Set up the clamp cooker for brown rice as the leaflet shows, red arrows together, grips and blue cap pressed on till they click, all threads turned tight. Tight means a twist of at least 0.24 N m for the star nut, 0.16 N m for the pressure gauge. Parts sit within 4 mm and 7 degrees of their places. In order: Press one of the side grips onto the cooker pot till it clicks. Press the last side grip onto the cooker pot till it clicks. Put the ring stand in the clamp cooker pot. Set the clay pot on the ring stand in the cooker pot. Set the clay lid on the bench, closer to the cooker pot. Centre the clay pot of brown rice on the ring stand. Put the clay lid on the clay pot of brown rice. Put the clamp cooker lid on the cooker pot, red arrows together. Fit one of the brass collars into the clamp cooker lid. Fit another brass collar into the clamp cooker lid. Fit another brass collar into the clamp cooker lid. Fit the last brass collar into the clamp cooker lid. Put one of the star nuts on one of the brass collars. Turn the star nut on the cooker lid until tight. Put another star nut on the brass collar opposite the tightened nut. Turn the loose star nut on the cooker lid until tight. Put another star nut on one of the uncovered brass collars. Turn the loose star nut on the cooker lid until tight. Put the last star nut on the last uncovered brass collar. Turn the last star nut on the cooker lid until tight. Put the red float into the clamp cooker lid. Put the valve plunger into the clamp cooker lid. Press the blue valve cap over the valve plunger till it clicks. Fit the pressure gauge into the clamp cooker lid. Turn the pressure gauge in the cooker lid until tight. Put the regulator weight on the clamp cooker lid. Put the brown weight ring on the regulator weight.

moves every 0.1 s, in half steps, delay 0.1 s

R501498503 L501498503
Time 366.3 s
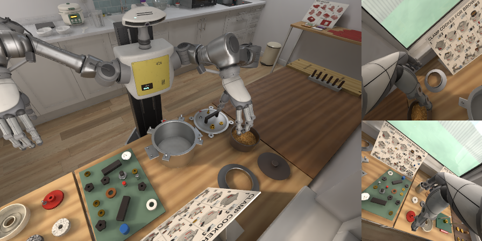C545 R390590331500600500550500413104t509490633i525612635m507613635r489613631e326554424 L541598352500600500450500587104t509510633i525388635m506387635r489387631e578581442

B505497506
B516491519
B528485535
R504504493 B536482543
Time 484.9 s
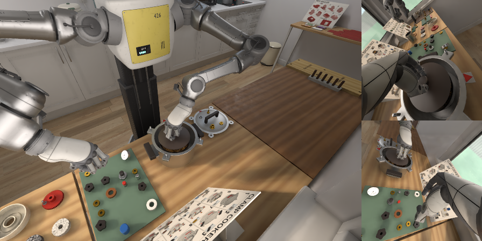C545 R431613313500600500600500505019t516526622i517575623m507547580r489543571e342525357 L492637368500600500561500580022t515470634i526432635m506432635r489453560e580572437

L501520503t498480494
L503530504t498480494
L504530502t498480494
L501522503t498480494
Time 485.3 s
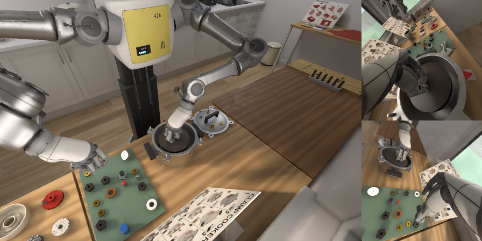C545 R431613313500600500600500505019t516526622i517575623m507547580r489543571e342525357 L493643368500600500561500580022t515470634i526432635m506432635r489453560e580576438

Lt498480494
L500500504t498480494m500508497
Lt498480494
Lt498480494
L501502503t499490498i499505499m500504499
L501500503t500501500i500501500m500501500
Li500499500m500499500
hold
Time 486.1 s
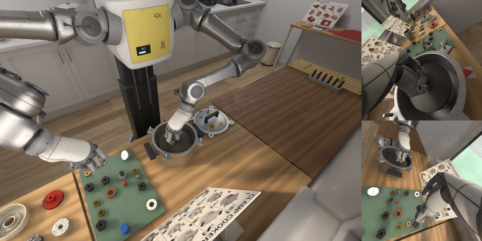C545 R431613314500600500600500505019t516526622i517575623m507547580r489543571e342526357 L492644368500600500561500580025t515472634i526431635m507431635r489453560e579577438

Lt500500499i500499500m500499500
Lt500501500i500498500m500499500
Lt499505500i500494500m500494500
Li500492500m500491500r500502505
Lt499505500i499492500m500491500
Li499494500m500494500r500501506
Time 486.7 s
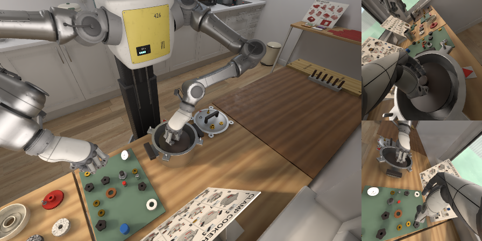C545 R431613314500600500600500505019t516526622i517575623m507547580r489543571e342526357 L493644368500600500561500580037t514476634i526424635m507423635r489455564e579577438

L501488503m500496500r500501506
L501466503t500499500m500499500r500502506
L499450502t501491499i500503500m500504499r500501503
L498446504t501483497i500508499m500508498r500500498e508454489
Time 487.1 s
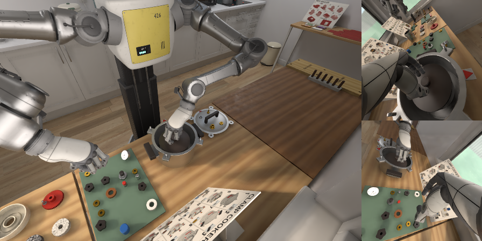C545 R431613313500600500600500505019t516526622i517575623m507547580r489543571e342525357 L493639368500600500561500580039t514476634i525421635m507421635r489457571e580573437

L500458504t500500501i500501501m500501501r500500501
L501476503t499502501i500500501m500500501r500500501
Lt498509502
Lr500500501
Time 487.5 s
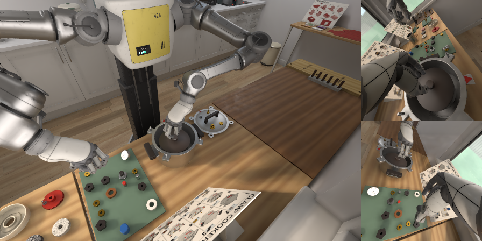C545 R431613314500600500600500505019t516526622i517575623m507547580r489543571e342525357 L493633368500600500561500580033t515473634i525423636m507424635r489456571e581568436

hold
R501498503 Lt500501500
R504498502 L502498501 B499499500
R507498499 L505498498 B497499500
R508498498 L511498497 B495498500
